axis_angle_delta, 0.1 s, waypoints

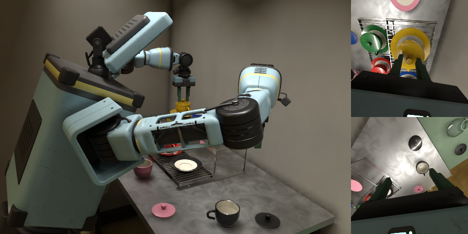R 521 -294 287, 0 -1 -100, -50 -87 1, 100. L 640 360 239, 0 -1 -100, 98 -20 0, 34. Base. Camera -167 -974 666, 47 82 -32, 87 -49 3

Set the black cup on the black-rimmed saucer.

right position: -0.5 -0.1 -0.7; rotation: 0.24 -0.54 0.80 0.7
left position: -0.1 0.0 0.7; rotation: 0.64 -0.48 -0.60 0.4
base: 0.0 0.0 0.0
